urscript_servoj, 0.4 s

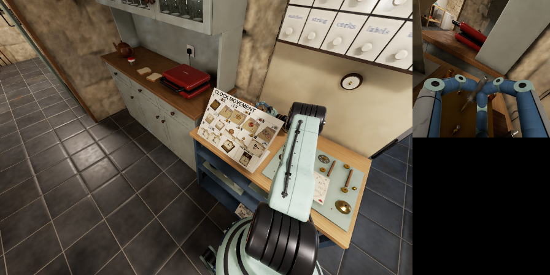R joints 68 73 64 105 83 -51, 436 -563 929, 99 10 -5, 10 -99 2, 7, tips 0 -16 133, 7 6 131, -7 6 131. Torso joints 281. Base. Camera 32 159 1529, 51 -42 -75, -64 -77 0
servoj([1.1936, 1.2777, 1.1189, 1.8352, 1.4467, -0.8852])
rq_move(242)
set_thumb([0.000, -0.016, 0.133])
set_index([0.007, 0.006, 0.131])
set_middle([-0.007, 0.006, 0.131])
set_torso([0.281])
set_base([0.000, 0.000, 0.0000])

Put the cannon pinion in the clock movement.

servoj([1.1843, 1.1784, 1.1731, 1.6594, 1.2479, -0.8001])
rq_move(255)
set_thumb([0.000, -0.012, 0.130])
set_index([0.007, 0.004, 0.130])
set_middle([-0.006, 0.004, 0.130])
set_base([0.000, 0.000, 0.0003])
